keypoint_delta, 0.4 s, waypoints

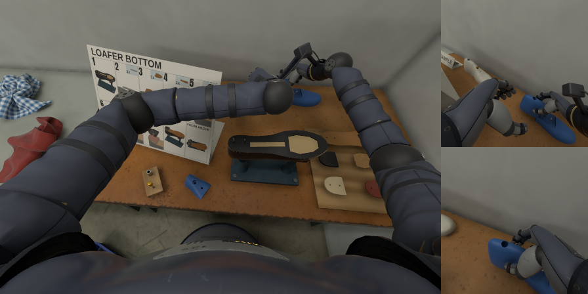R 240 496 583, -49 87 1, 3 0 100, 37, tips 15 20 124, 24 71 125, 6 72 125, -10 43 56, -22 42 51. L 165 392 466, 56 66 50, 66 0 -75, 70, tips 15 -4 124, 21 -89 125, 4 -89 125, -12 -90 122, -27 -92 108. Base. Camera 567, 0 86 51, 100 0 0

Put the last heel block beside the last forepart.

R500509499501500515500500487t504535488i498482495m500483494r500500500l500500500 L500500500503500496497500503t500500500m500501500r500500500l500500500
